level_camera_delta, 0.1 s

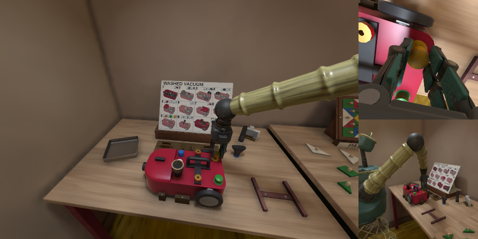R 183 456 445, 0 100 0, 99 0 -13, 29. Base. Camera 624, 0 52 85, 100 0 0

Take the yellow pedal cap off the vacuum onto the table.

R529496502500500500490 B500500500
